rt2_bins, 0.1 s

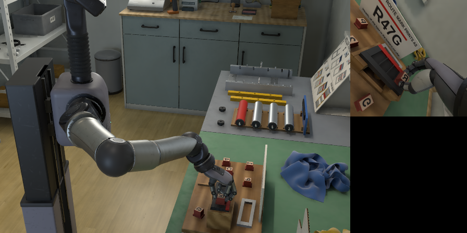R 480 -214 118, 0 -5 -100, 98 -19 1, 20, tips 13 23 104, 20 56 105, 6 55 105, -9 36 47. Base. Camera 329 -1302 951, 1 89 -46, 100 -1 0

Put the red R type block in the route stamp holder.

0 128 128 127 128 128 127 237 128 128 128 128 128 128 128 128 128 128 128 128 128 128 128
